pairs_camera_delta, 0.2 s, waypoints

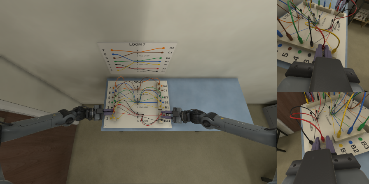R 171 156 797, -86 4 52, 17 -92 35, 22. L -181 139 802, 85 4 52, 17 92 -36, 10. Base. Head 0 69. Camera 860, 0 -36 -93

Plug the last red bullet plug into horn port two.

R: position x=+2 y=-1 z=-2 rotation rx=+0.0 ry=+0.2 rz=-0.1 | L: position x=-2 y=+0 z=-1 grip=+12 | base forward=+0 left=+0 turn_left=+0.0 | head pan=+0.1 tilt=+0.0
